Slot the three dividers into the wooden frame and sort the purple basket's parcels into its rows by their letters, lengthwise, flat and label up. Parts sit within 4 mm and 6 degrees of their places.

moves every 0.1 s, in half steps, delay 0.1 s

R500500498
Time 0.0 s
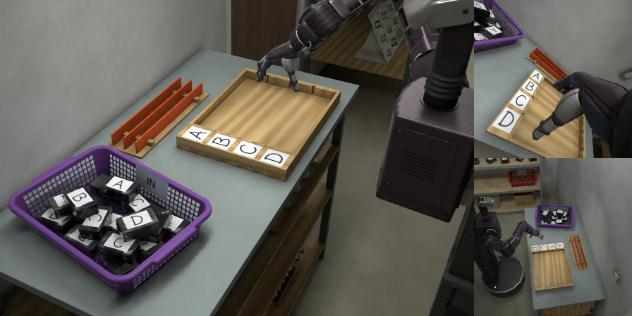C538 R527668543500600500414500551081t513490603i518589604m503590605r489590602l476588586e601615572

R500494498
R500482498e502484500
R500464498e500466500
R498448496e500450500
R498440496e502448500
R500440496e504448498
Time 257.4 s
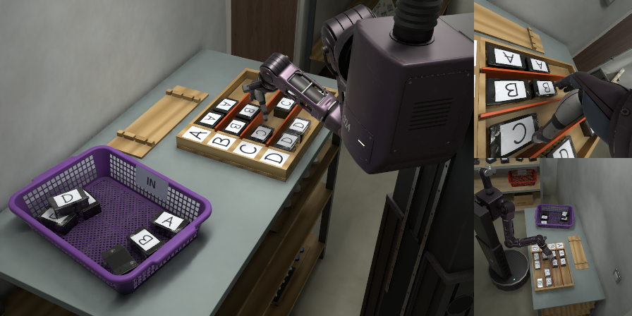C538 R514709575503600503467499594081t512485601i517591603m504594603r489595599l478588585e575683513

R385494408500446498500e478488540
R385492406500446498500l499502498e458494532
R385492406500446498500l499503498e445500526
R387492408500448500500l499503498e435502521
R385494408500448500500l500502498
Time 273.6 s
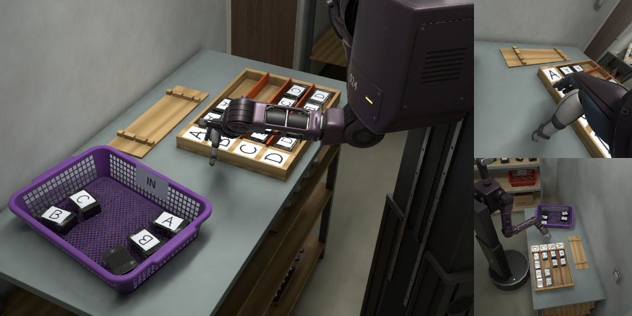C538 R483706523469595497486498599081t513487602i518588605m504591605r489591602l477589585e568667496

R414490376498474502500
R416488377498474502500
R421488373498474502500e431500465
R423490371500472502500e428496474
R425490371500474502500e426492474
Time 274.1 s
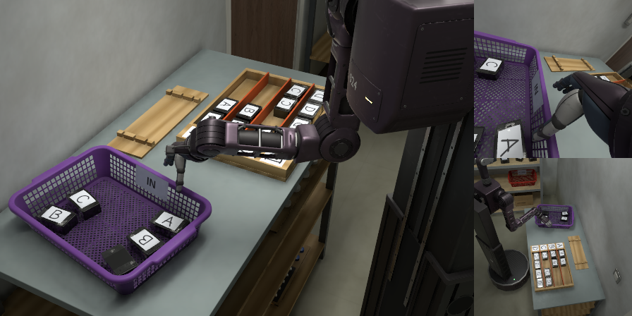C538 R462703494470595490466498594081t513487602i518588605m504591605r489591602l477589585e552668485

R425490371498474502500e420486474
R425490370498474502500e417480471
R425496370498472502500e412474473
R432514382498476502500e419470471
R446544404498480502500e426470478
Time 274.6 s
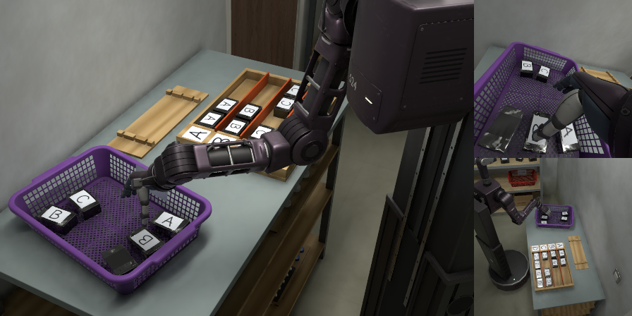C538 R443702461471594483445498583081t513487602i518588604m504591605r489591602l477589585e529663477

R464566436498486502500e443474486
R483570466498492500500e463482490
R495552487
R502528496
hold
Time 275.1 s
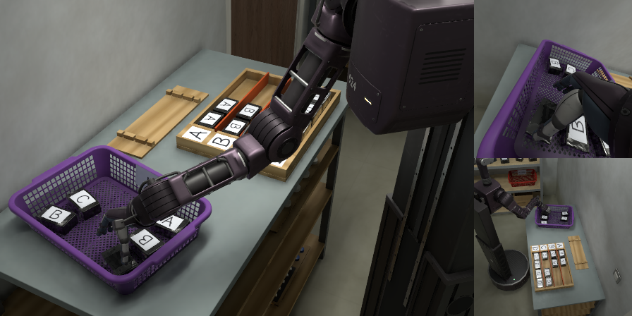C538 R436714450472594481438498579081t513487602i518589604m504591605r489591602l477589585e521659475

hold
hold
R502500500
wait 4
R504500498
hold
hold
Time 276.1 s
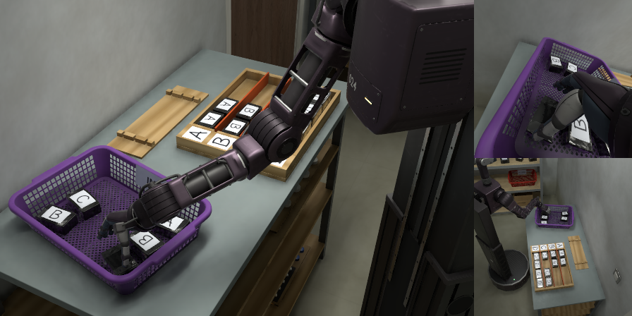C538 R437715450472594480438498579081t513487602i518589604m504591605r489591602l477589585e521659475

hold
R502516500500494502500t500497498i500505497m500504498r500504498l500503498
R504534500500492502500i500505497
R506546501500492500500
R502542498
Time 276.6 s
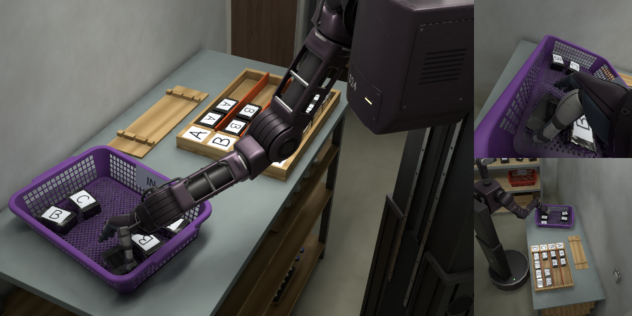C538 R437719450472594479436498576081t513485601i518590604m504594603r489595600l477592583e521659475

R502528498i500504498
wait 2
Ri500504498
hold
Rt500504503i500494502m500495503r500494502l500493505
hold
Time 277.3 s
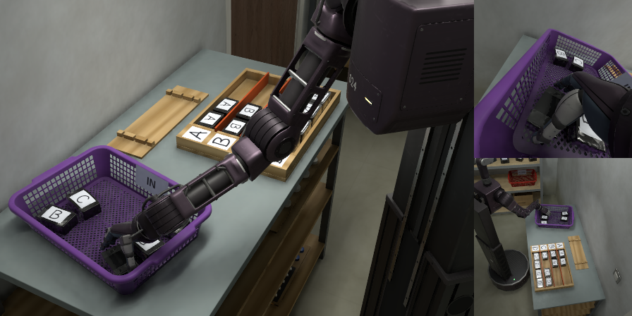C538 R437724450473594479435498576081t513485600i517591603m504595603r489595600l477592583e519658474

Rt500505502i500495501m500494502r500495502
Rt500506502i500499500m500494500r500497501
Rt500501500i500503499m500495500r500494501
Rm500495500l500502499
Rm500495500r500495500l500503498
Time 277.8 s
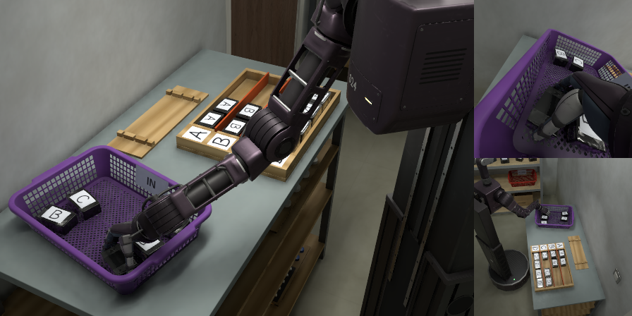C538 R437724450473594479435498576081t512488602i517584606m504586605r489587602l477585587e519658474

Rm500495500r500496500
Rm500495500r500496500
Rm500495500r500496500
Rt500504501i500501500m500499500l499499501
Rt500510503i500497501m500499500l499498501
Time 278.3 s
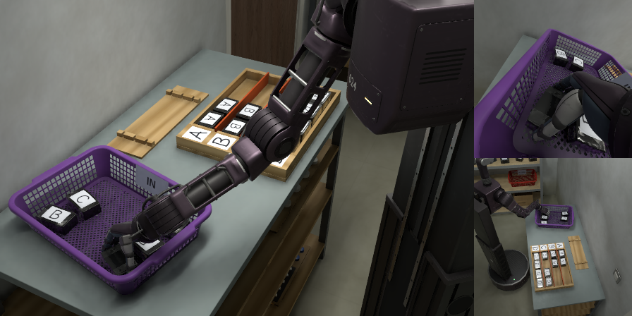C538 R437724450473594479435498576081t513487602i517585606m504580605r490580602l477586587e519658474

Rt500516503i500494501m500497500
Rm500495500r500498500
R502490500t499518504i500491501m500490500r500497500l500505497
R500474500t498516504m500489500
R501446506502500498500r500496500
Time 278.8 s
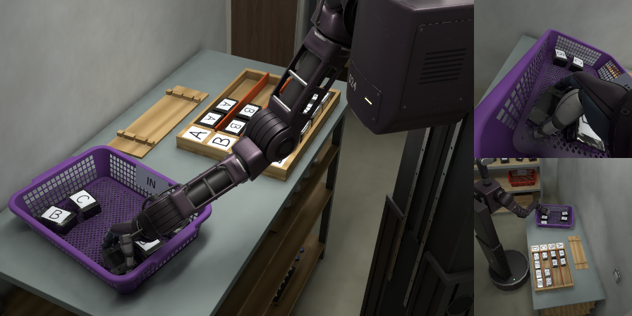C538 R437723450473594479435498576079t513490603i517582606m504581605r489580602l476586587e520659474

R504416517505498494500i500494501m500491500l500502499
R512400541511496487500
R519404572520492478500
R524424601529490469500e516508520
R528454620536488464500l500499501e527508471
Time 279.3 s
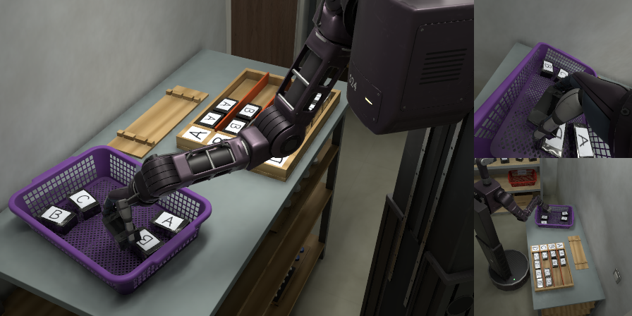C538 R440704460483598487432498573080t513489603i517582606m503580605r489580602l476589585e523661481

R533478626538488460500e532506441
R543492631542488460500e524502448
R549496630542488460500e517500470
R555496628544488462500e517504490
R564498623544488462500e524510504
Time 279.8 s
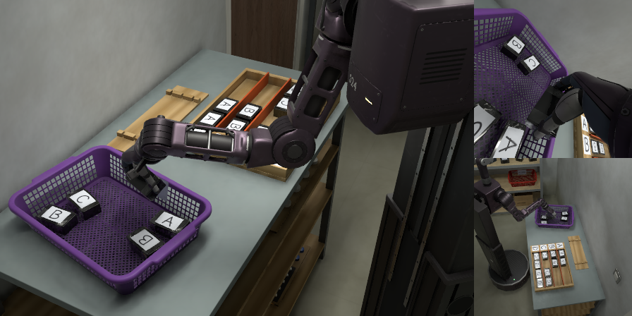C538 R449699490513598516425499566080t513489603i517582606m503580605r489580602l476588586e529663474

R572496620544488464500e534516520
R578496615542488466500e545518535
R585496609541488470500e556520546
R589496606541488470500e567520555
R594496604541488472500e574516558
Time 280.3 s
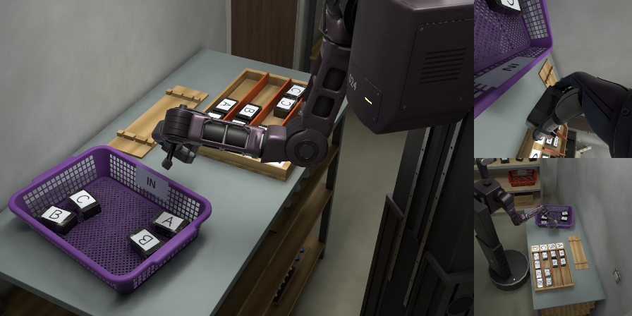C538 R467698519534581549418499558080t513489603i517582606m503580605r489580602l476588586e537666479

R594498598539490474500e578510544
R596502599539490476500e580506539
R587518588537490478500t498518504r501496501l500499500e574502538
R571544574530492481500
R547562549521494488500
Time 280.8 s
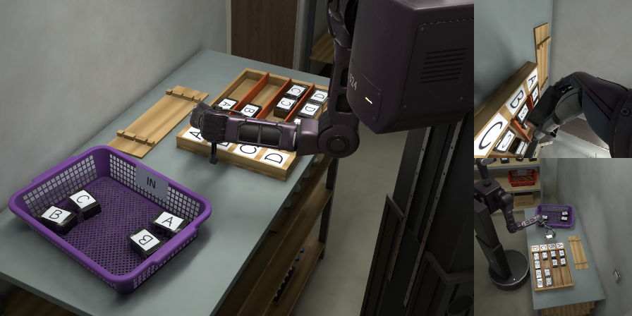C538 R489699543542554573413500550080t513489603i517582606m503580605r489580602l477587586e556668490

R525564527511496493500t498517504r500497500l500498501
R509554509
R502540498r500498500l499498501
R498528496r500497500l499498501
R500520498
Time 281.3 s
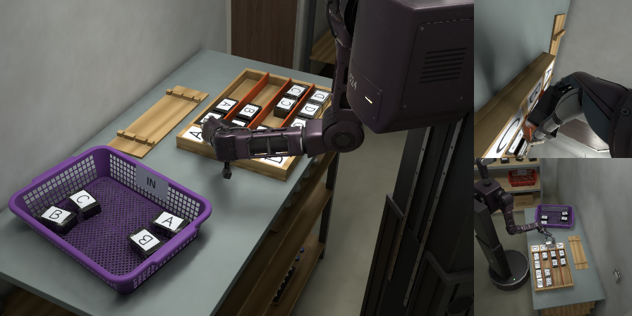C538 R493711548543547577412500548080t512489603i517582606m503580605r489580602l477581589e559668494

R500514498l500498501
hold
hold
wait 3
Rt499508502i500497500m500496500r500498500
Rt500499500i500499500m500499500r500499500
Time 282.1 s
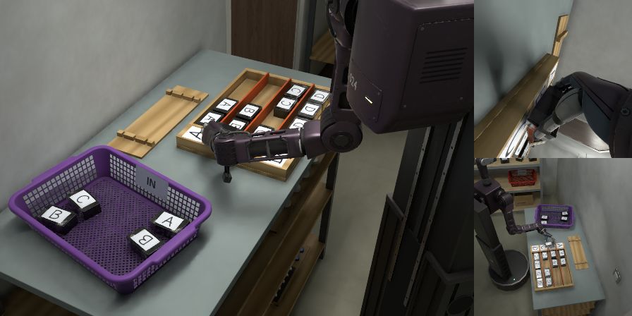C538 R493714548543547577412500548080t512489603i517582606m503580605r489580602l477579590e558668494

Rt500498499i500502500m500502500r500502500l500502499
Rt500497498i500504499m500505500r500505500l500504498
Rt500492496i500511496m500516497r500515497l500511494
Rt500493496i500511495m500514496r500514497l499515491
Rt500499499m500509497r500510497
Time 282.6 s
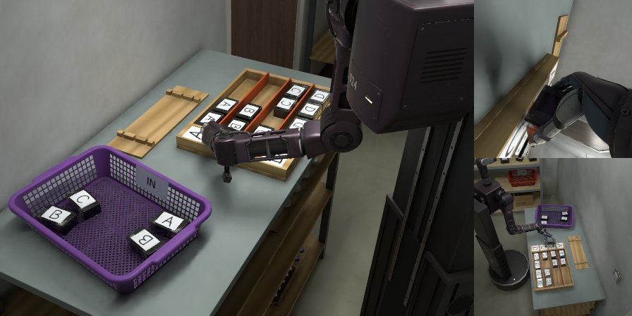C538 R493714548543547577412500548081t512484601i517586605m503587605r489586602l477581589e558668494

hold
R500498500496500504500t501503501l499503498
R498496500487500507500l499503498
R500492502474502513500
R504490502461502522500l500501499e532496525
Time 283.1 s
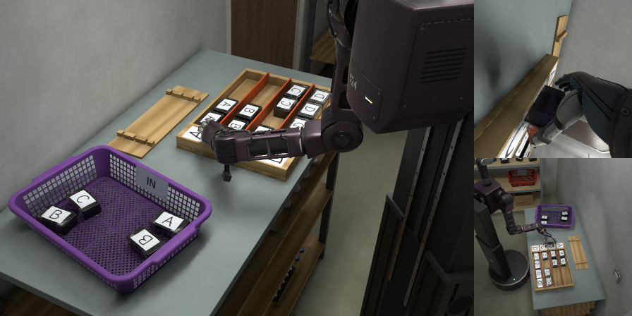C538 R493714548541552575412500548081t513484600i517595601m503596602r489596599l476593582e559668495

R506488505451500529500e546488557
R503486506444500532500e553478590
R503486506440500532500e551472592
R503488506438500532500e546470575
R506490505440500532500e544472557
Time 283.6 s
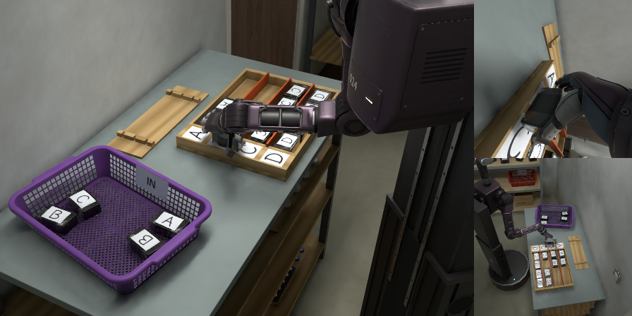C538 R493712549528582550413500549081t513484600i517595601m503596602r489596599l476594581e568665508

R504492504440500534500
R506494505440500534500
R505494509438500534500
R505496509440500532500
R503498506440500532500
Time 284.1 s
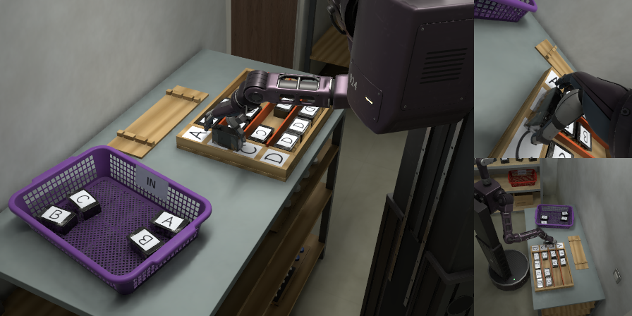C538 R494711549503600505412500548081t513484600i517595601m503596602r489596599l476594581e578658520

R504498504440500532500
R504500504442500532500e510452559
R504500504451502527500
R502500504462502520500
R500498500474502513500
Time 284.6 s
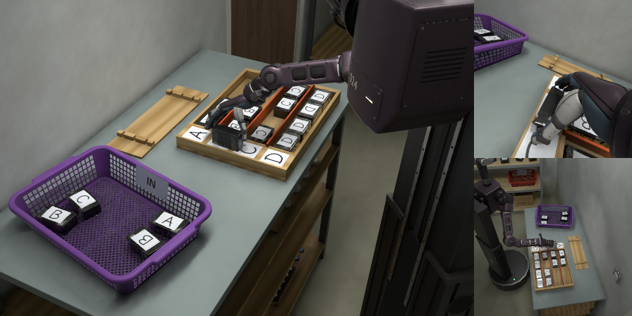C538 R494711550479589460412500548081t513484600i517595601m503596602r489596599l476594581e582647534

R498498498
R498500496496500504500
hold
hold
hold
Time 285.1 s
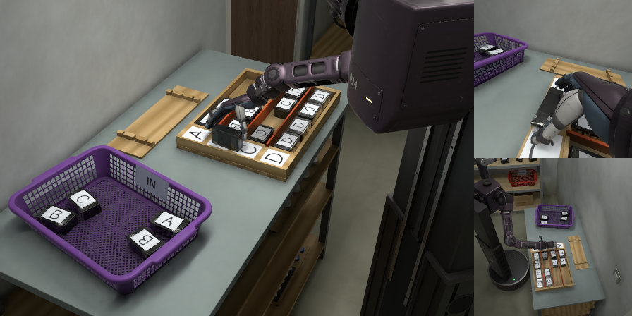C538 R494711550473583451412500548081t513484600i517595601m503596602r489596599l476594581e581648534

hold
hold
R498498496
R496498496
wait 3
R501500494500504500500t499504502i500497502m500495503r500495503l500495504
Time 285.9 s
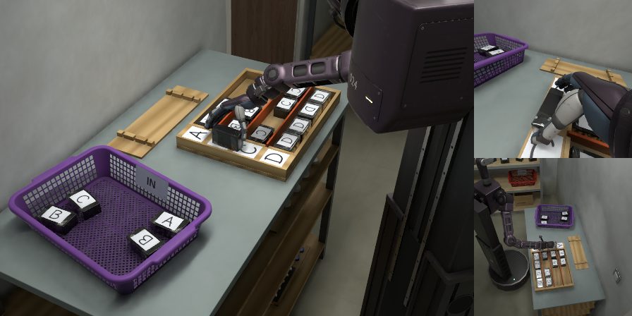C538 R494710550473583451413500548081t513484600i517595601m503596602r489596599l476594581e581648534

R503500494500506500500t499504503
R503500494i500497503m500494503r500495503
Rt500504502i500496502m500494501r500494501l500495503
Rt500506502i500495502m500494500r500494500
Rt500506502m500495500r500495500l500497502
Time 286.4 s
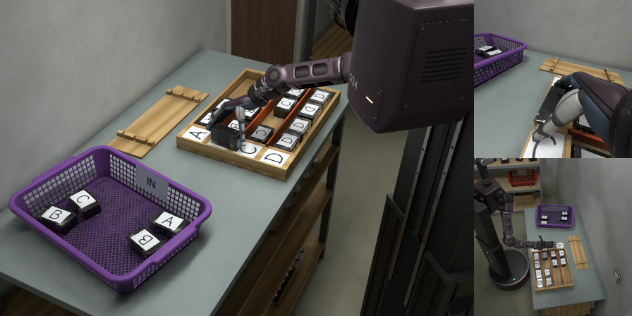C538 R494711549471583451414500551081t512488603i517590604m503588605r489588602l476587586e582648533

Rt500501500m500495500r500495500
Rt500499500m500500501r500494500
Rt500503501i500501500m500499501r500498500l500498501
Rt500511503i500499500m500498500
Rt500516504i500495501m500495500
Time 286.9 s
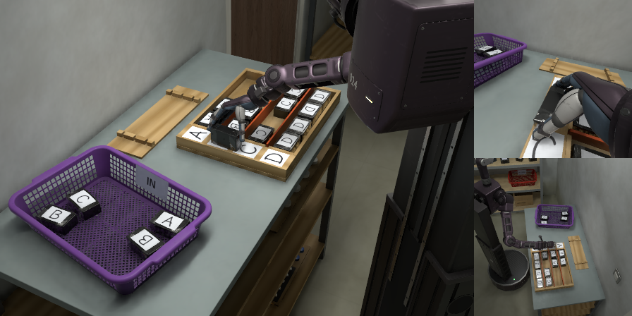C538 R494711549471583451414500551081t513489603i517589604m503586606r489583602l476584588e582648533

Rm500494500r500497501
Rt499516503i500491503m500489500r501495501l500497502
hold
hold
R498500496
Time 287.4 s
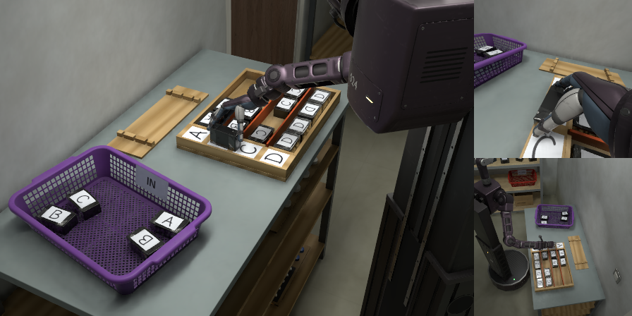C538 R494710549471583451414500551081t513492604i518588605m503586605r489583602l477580590e582648533

R498498496507500495500
R497496494515500490500
R495490491528498483500
R493488489539498478500
R493488489545498475500
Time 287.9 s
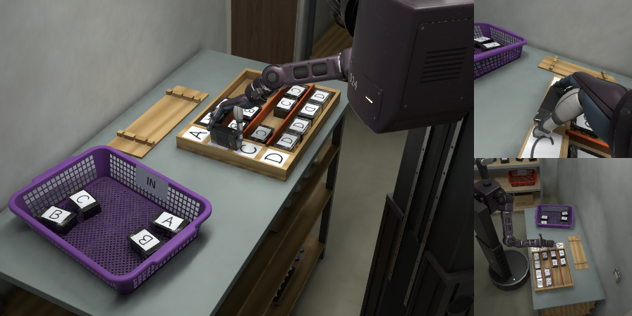C538 R494710549478590461413501550081t513492604i518587605m503585605r489583602l477579590e583646535

R491494489549500473500
R493498491549500473500
R493502491551500473500
R495504491551500473500
R495506489549498471500
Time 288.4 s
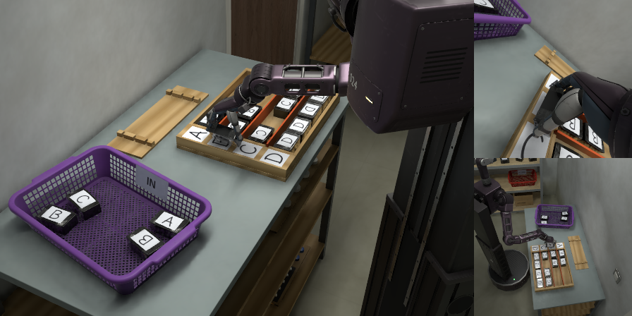C538 R493710548499600498413500550081t513492604i518587605m503585605r489583602l477579590e580653526

R495508489549498471500
R493510489549498471500
R495514489549500473500
R495516491549498473500
R497520494549498473500t498516503m501491500
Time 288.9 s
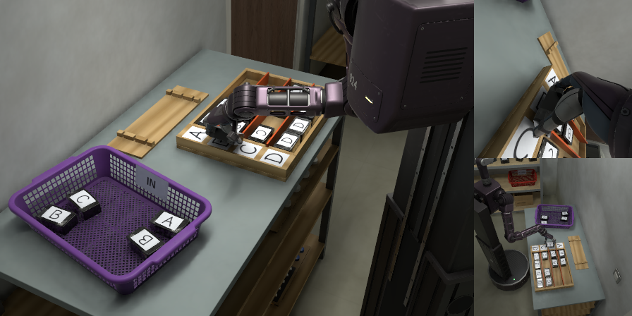C538 R493712547523589540413500549081t513492604i518587605m503585605r489583602l477579590e570662515

R497522494547498475500e460522460
R497520494538500480500e466518462
R497518494530500485500
R498510496
R500504498507498495500
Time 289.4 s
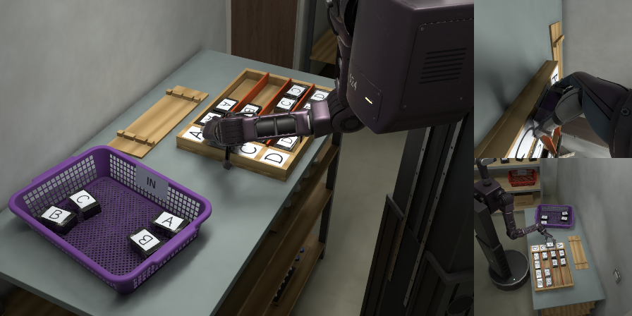C538 R493716547535570563413500549081t512492604i518587605m504585605r489583602l477579590e564665509

hold
hold
hold
Rt500515503i498493502
hold
R500500498
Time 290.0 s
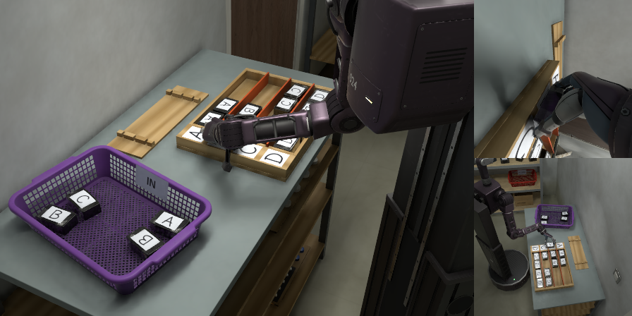C538 R493716547535569564412500548081t512492604i518587605m504585605r489583602l477579590e563665508

hold
R502500498
hold
hold
hold
Rt500508502i500496501m500495500r500499500
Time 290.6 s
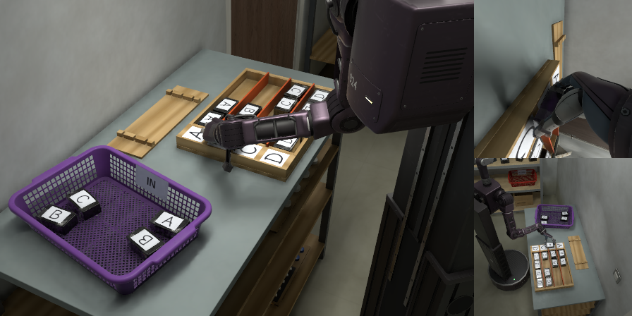C538 R493716547535569563412500548081t513492604i517587605m504585605r489583602l477579590e563665508

Rt500499500i500501500m500499500r500500501l500501500
Rt500498499i500502499m500502500r500502500l500502499
Rt500497499i500505498m500505500r500504500l500504498
Rt500493496i500512494m500510497r500512497l500510495
Ri500514493m500508497l500511494
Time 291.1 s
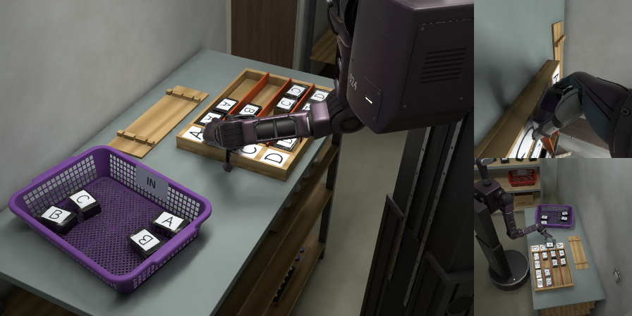C538 R493716547535569564412500548081t513487602i517590604m504590605r489588602l477584588e563665508

Rt500497498i500505497
Rt501500500l500504497
R500496500496502504500
R500488502487502509500l499502499
R502478504474502517500l499502499
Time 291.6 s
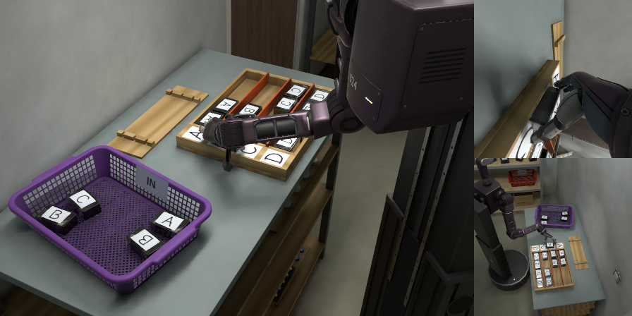C538 R493715547534572561413500549081t514484601i517592603m504595603r489595600l477591584e564665509

R503470506459500524500t499500500
R505466507449500529500l500501499
R505466509443500530500
R505468509442500532500l500501499
R505472509444500532500
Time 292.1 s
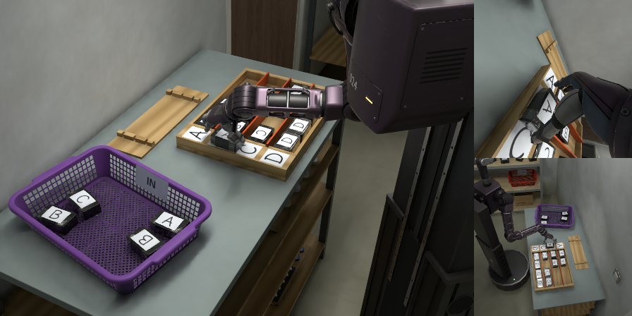C538 R493710548518593532413500549081t513484601i517592603m504595603r489595600l477591584e572662515

R503476506451500527500l499502499
R504482504461500522500
R502488502474500513500
Rl500501499
hold
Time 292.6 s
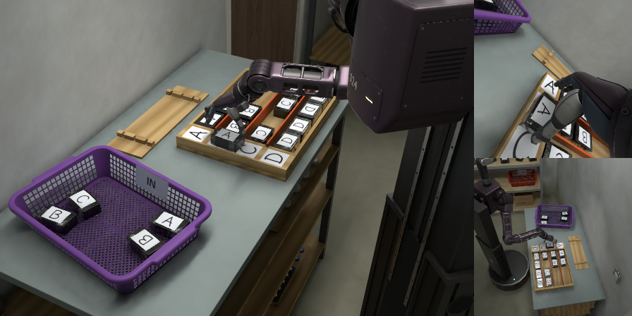C538 R494706549500600500413500549081t513484601i517592603m504595603r489595600l476592583e580656523

Rl500501499
Rl500501499
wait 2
R500482498498500502500
R500462498496500504500l499502499
R502434500491500507500
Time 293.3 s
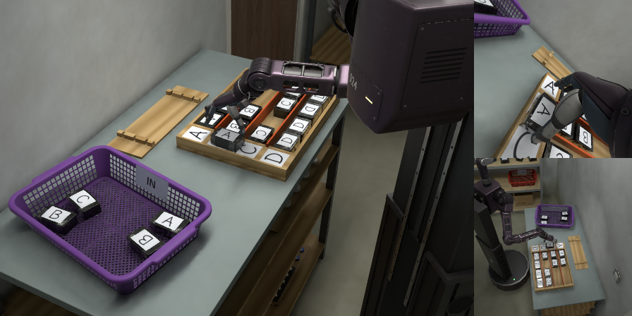C538 R494704549499600499413500549081t513484601i517592603m504595603r489595600l477590584e580655524

R504416500489502509500
R504406500487502509500l500502498
R504406500489502509500
R502422500491500507500
R500442500493500505500
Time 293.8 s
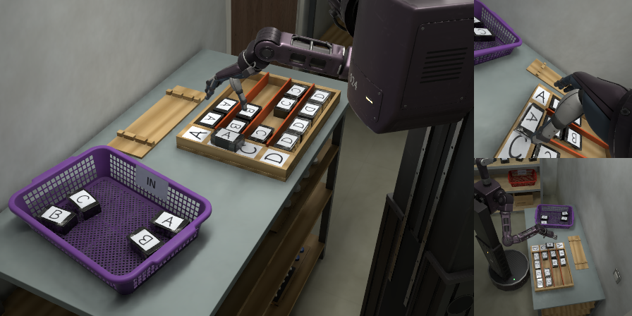C538 R495684549492599491414498550081t513484601i517592603m504595603r489595600l477591584e584650530

R500470498l499502499
hold
R500498498
Rl500501499
hold
R498504498l500501499
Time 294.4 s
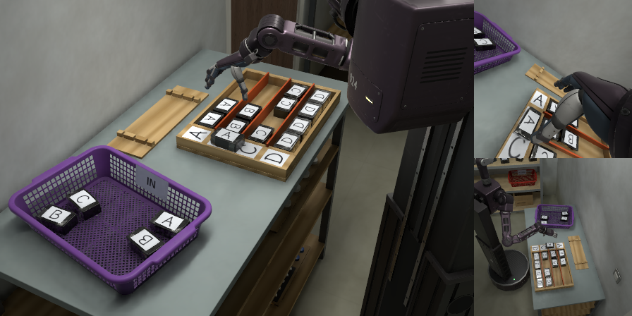C538 R495679550491599488414498550081t513484601i517592603m504595603r489595600l477592583e585647532

R498516498e500512504
R498534496l499502499e500530504
R498550496e500546502
R498560498e500552498
R498558498l500501499e500550498
